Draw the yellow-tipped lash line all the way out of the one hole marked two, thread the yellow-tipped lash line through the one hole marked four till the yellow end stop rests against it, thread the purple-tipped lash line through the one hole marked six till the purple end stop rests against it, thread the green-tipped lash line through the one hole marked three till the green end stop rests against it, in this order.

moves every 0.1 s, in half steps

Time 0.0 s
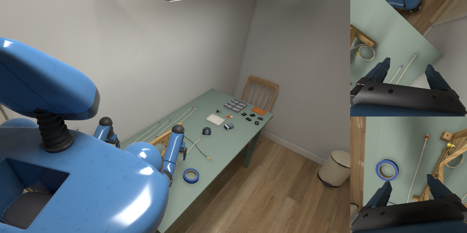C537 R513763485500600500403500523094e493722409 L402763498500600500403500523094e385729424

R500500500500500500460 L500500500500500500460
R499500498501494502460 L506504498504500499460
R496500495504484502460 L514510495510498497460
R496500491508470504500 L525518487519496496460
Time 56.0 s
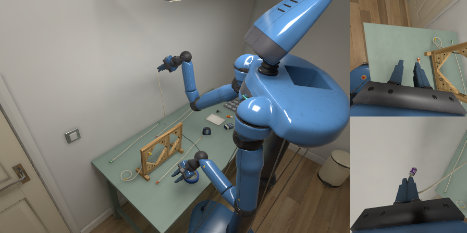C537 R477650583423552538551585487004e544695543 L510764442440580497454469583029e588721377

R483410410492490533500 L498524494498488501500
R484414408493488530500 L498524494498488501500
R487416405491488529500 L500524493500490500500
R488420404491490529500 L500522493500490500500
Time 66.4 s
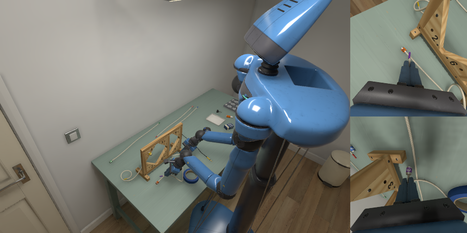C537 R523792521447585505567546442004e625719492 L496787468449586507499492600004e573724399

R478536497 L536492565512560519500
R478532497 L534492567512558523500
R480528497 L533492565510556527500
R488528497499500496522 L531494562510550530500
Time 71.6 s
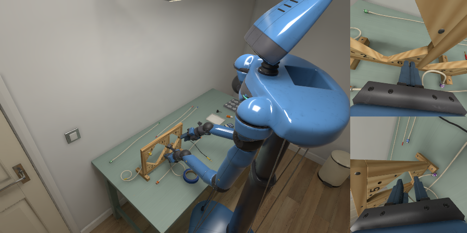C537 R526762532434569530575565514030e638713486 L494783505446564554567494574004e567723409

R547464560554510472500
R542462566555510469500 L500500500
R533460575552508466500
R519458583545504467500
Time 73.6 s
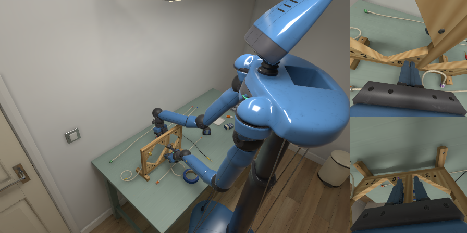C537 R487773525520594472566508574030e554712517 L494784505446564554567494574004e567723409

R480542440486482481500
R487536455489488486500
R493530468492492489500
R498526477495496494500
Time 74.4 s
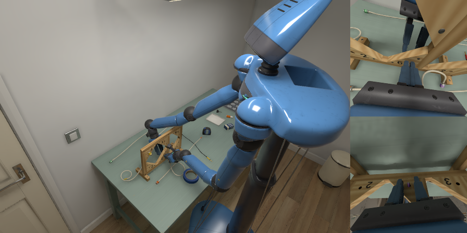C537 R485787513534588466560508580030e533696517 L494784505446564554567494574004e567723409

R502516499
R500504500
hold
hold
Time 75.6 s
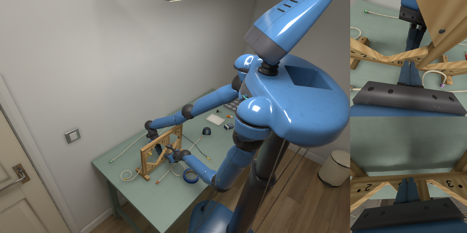C537 R485788513534588466560508580005e530693518 L494784505446564554567494574004e567723409

hold
hold
hold
hold
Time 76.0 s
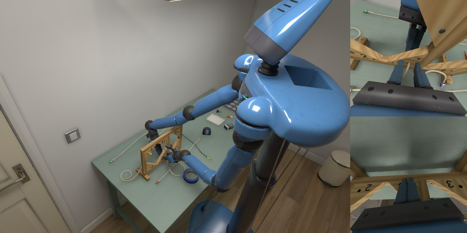C537 R485788513533588466560508579005e532695517 L494784505446564555568494573030e567723409

hold
R500498503 L502496499
R494496512502498503500 L506490495
R485494526503500508500 L513482490
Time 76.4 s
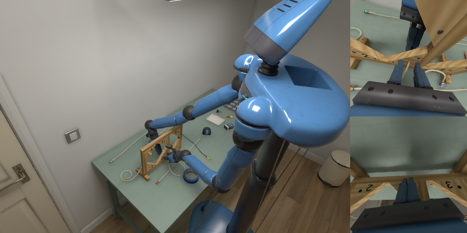C537 R484788514533589467560508580005e532695518 L494783504446564554568494574030e568723408

R478490544506502511500 L520468483
R477488557510504513500 L525460477
R490488567514506509500 L527458475
R507488577517510502500 L525460477
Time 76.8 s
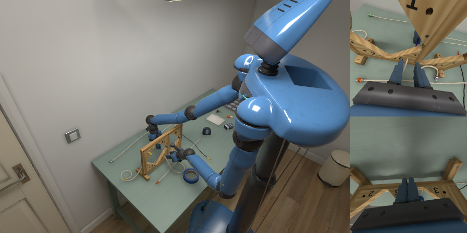C537 R481786526525593472562507578005e535697521 L499775500446564555568494573030e573724401

R522488591519514498500 L518470481
R532490601522518496500 L510482487
R539492606524518495500
R541490606524518495500 L500498500
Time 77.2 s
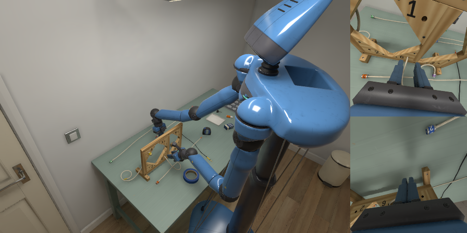C537 R488783550524596485572493568005e542702526 L502770497446564555568494573030e575724397

R542490603523518498500
R542490603524520499500
R545492601524520499500
R545490601526520501500
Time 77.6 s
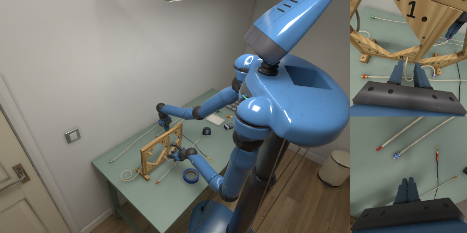C537 R497781573523597499582481554005e549704531 L502770497446564555568494573030e575724397

R545492601525520504500
R545492601525518504500
R546492603525518504500
R548492601525520507500
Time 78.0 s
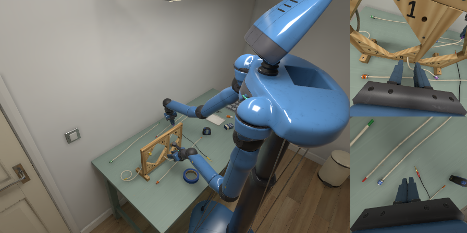C537 R507779595520597514590476537005e555706536 L502770497446564555568494573030e575724397

R547492600526520508500
R547492600526518508500
R545492601524518509500
R545490601524518509500
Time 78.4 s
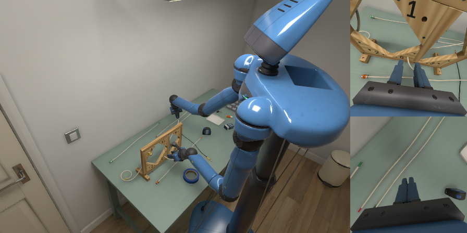C537 R518778618517594528596477519005e560706542 L502770497446564555568494573030e575724397

R542492593522516509500
R537492580519514508500
R526494558512510506500
R517494542508506504500
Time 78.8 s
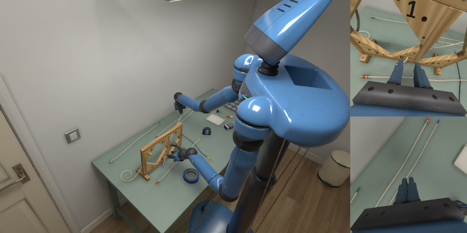C537 R525777633515592537598481508005e562703549 L502770497446564555568494573030e575724397

R514496532507504502500
R512498526506502501500
R508498524504502502500
R508496524
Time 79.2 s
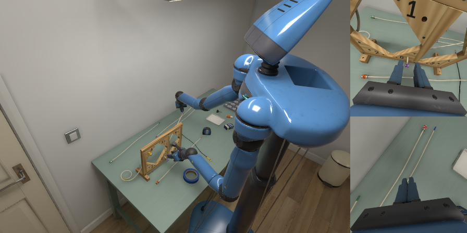C537 R527776639514591540598482505005e562700552 L502770497446564555568494573030e575724397

R509498526
R509498526
R507498522
R505496516
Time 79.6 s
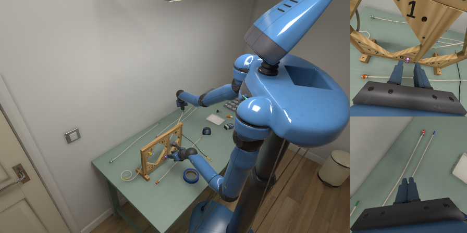C537 R528776644514591540598482505005e561696557 L502770497446564555568494573030e575724397

R504496509
hold
hold
hold
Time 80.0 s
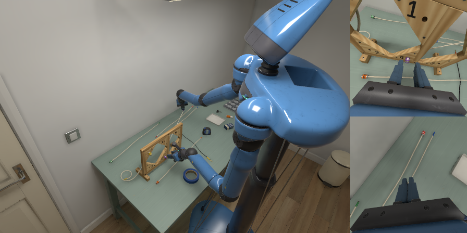C537 R529776645514591540598482505005e561695558 L502770497446564555568494573030e575724397

hold
hold
L501500502
hold
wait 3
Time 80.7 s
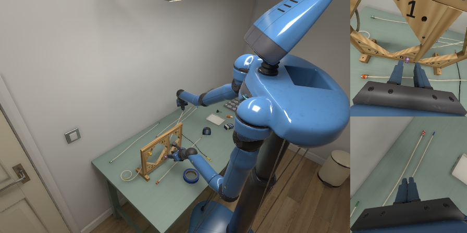C537 R529776645514591540598482505005e561695558 L502770497446564555568494573030e575724397

R501506492498500501490
R502514479497498502500
R502526456495498506500
R506536434490498510500
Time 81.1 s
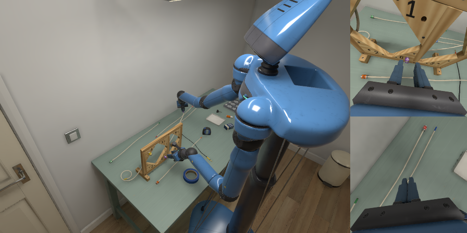C537 R529779640512592538599485506005e564700554 L502770497446564555568494573030e575724397

R506546418486496511500
R507550412484496512500
R506550418484496512500
R505548429486496511500
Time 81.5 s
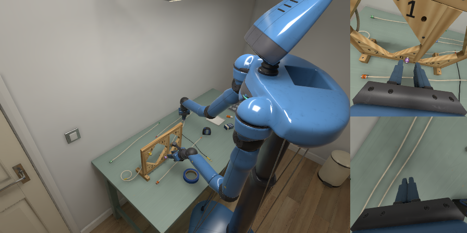C537 R531789622503596527599494510005e571711542 L502770497446564555568494573030e575724397

R502542449490498507500
R502536466495498506500
R502536479495500504500
R502538489497500502500
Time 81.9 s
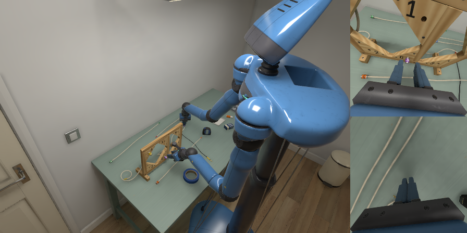C537 R531798613498598522599500511005e574713538 L502770497446564555568494573030e575724397

R499534496
R500528500500500500521
R500514500
R502504499
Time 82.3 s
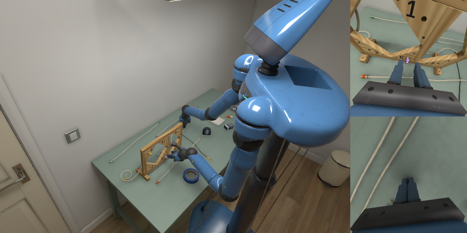C537 R531804613498598521599500511012e572712540 L502770497446564555568494573030e575724397

hold
hold
hold
hold
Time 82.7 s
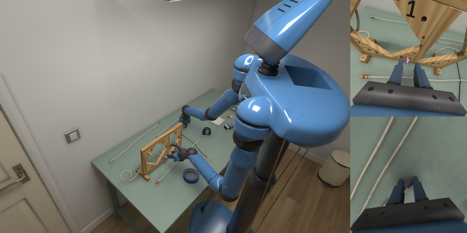C537 R531804613498598521599500511026e572712540 L502770497446564555568494573030e575724397

hold
hold
hold
R500486500 L503486498501500502500
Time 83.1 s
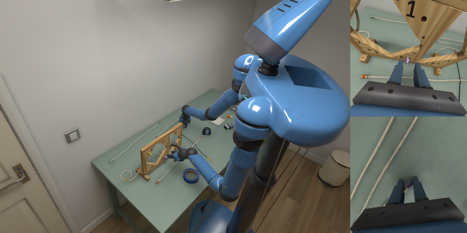C537 R531804613498598521599500511026e572712540 L502770497446564555568494573030e575724397

R497470500 L504470495504500505500
R493444500501502502500 L506448488504502509500
R484422499501504502504 L508424484506504511500
R463406500504510502500 L512402479506504515500
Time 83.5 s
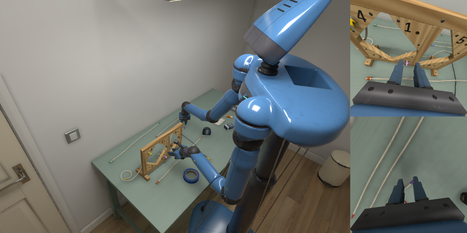C537 R529793613497597522599501510026e574714536 L503759495443559557569496572030e578724393

R442402503505516504500 L512392479508504517500
R429402505505518506500 L510400480508504517500
R424406504505520506500 L508414484506504515500
R424408504506520505500 L504438489504504509500
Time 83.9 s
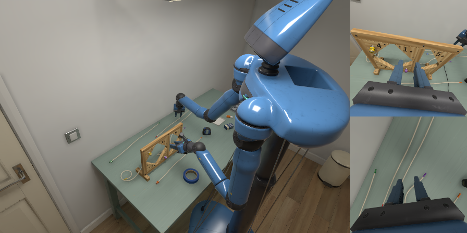C537 R517774614496596526600504499030e568712537 L506740491439550561571500570030e581723386

R425406506508520507500 L502462493502502506500
R426408505506520508500 L502484496
R426408505506518508500
R432416503506516508500
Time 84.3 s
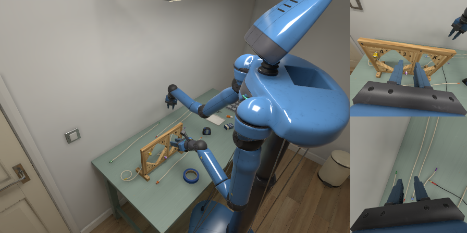C537 R498751615495595532598511482030e558706540 L506732489438547563572502570030e582723385

R444430502505514506500
R461450501504510505500
R476468501502506503500
R490486503
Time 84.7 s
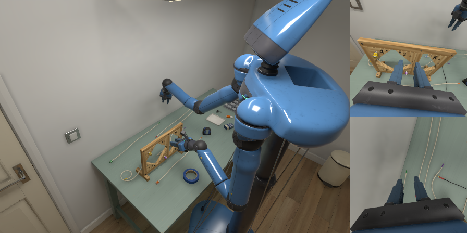C537 R489740615495593535596515475030e551700542 L506732489438547563572502570030e582723385

R498496501
hold
L500498500
hold
B497497504
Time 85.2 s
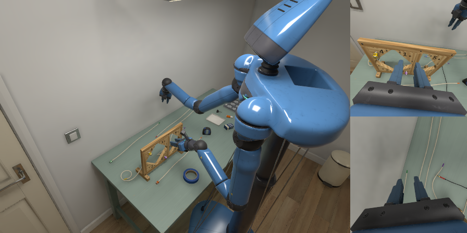C537 R489739615494593536596515475030e551700543 L506732490438547563572502570030e582723385

L500500500 B493491510
B488485518
B483479524
B479474530
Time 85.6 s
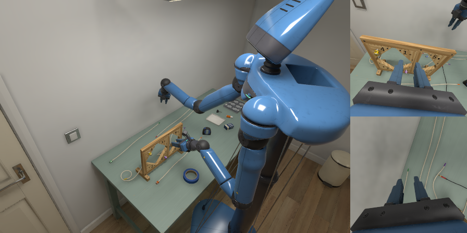C537 R486739613493593535597515480030e552700545 L510733489435547560568502573030e591723389

B476470535
B474468539
B473466541
B472465542
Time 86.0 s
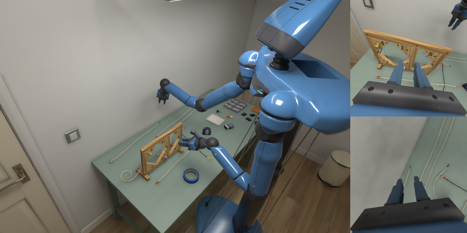C537 R481738611489593534598515491030e554700550 L520732490428547552559502580030e611723400

B473465541
B474467539
B476470536
B479474531
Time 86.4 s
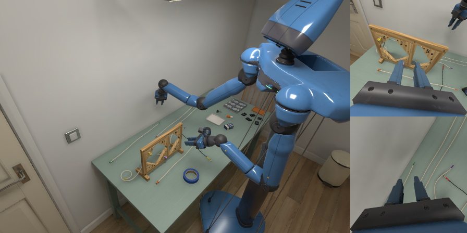C537 R476739607485593532599515503030e556700555 L529732492423547543549502587030e630723413

B483479526
B487484520
B491490512
B496496505
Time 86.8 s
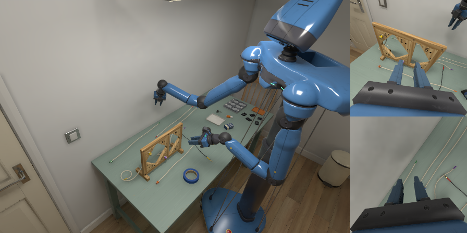C537 R474739605483593531598515509030e557700558 L533732493420547538544502590030e640723421

hold
hold
hold
hold
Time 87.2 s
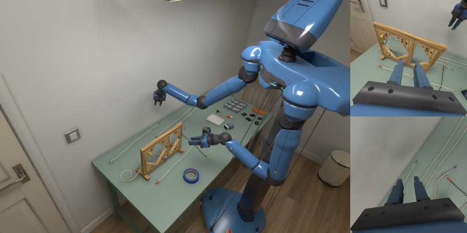C537 R474739604483593532598515509030e557700558 L533732492420547538544502590030e640723421

hold
hold
R500506500e500506500 L500506500e500506500
R499516498e500516500 L499516498e500516500
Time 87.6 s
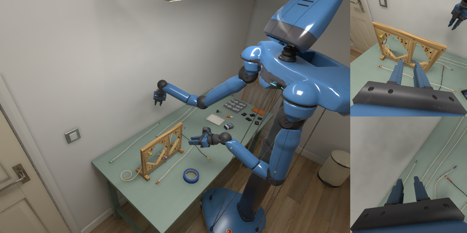C537 R474739605482593531598515509030e557701558 L534733493420547538544502590030e640723421

R499526498e500528500 L499528498e500528500
R500536500e500538500 L500538500e500536500
R500546500e502542499 L501546502e502540499
R501550502e502542499 L501548502e502540499
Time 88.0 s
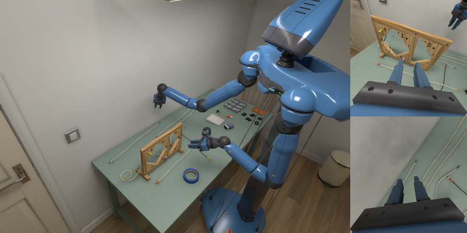C537 R474747604482593532598515509030e557708558 L533741493420547538544502590030e640731421

R503546500e502542499 L502546499e502540499
R502542499e500542500 L502542499e502540499
R500540500e500540500 L500540500e500540500
R500536500e500540500 L500536500e498540501
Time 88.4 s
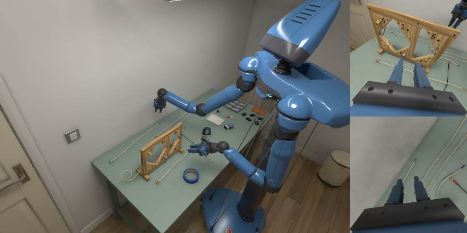C537 R474757604483593532598515509030e557717558 L533751493420547538544502590030e640740420

R500538500e500540500 L500536500e500540500
R500538500e500540500 L500536500e500540500
R500538500e500540500 L500538500e500540500
R500538500e500540500 L500540500e500540500
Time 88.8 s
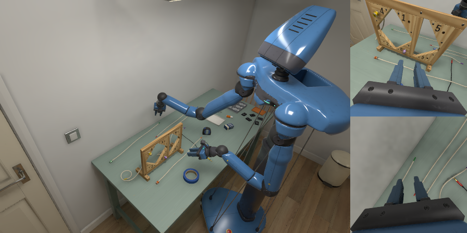C537 R474766605483593532598515509030e557726558 L533760493420547538544502590030e640749420

R502540499e500540500 L500540500e500540500
R502538499e500540500 L500538500e500540500
R500540500e500540500 L502540499e500540500
R500540500e500540500 L502540499e500540500
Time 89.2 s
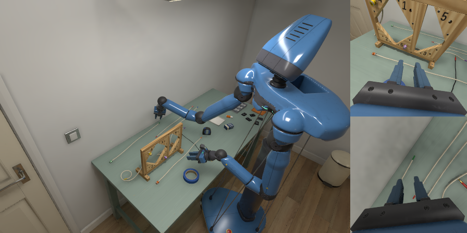C537 R474774604483593532598515509030e557735558 L533767493420547538544502590030e640757420

R500538500e500540500 L500538500e500540500
R500538500e500540500 L500538500e500540500
R500534500e500540500 L500536500e498540501
R500526500e498538501 L500526500e497540502
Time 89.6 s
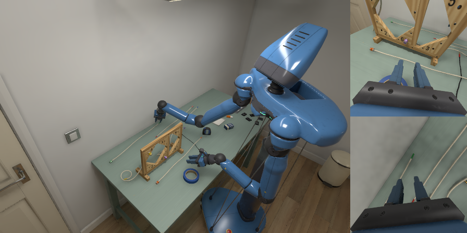C537 R474783604483593532598515509030e557744558 L533777493420547538544502590030e640766420

R500514500e498524501 L500514500e498526501
hold
hold
hold
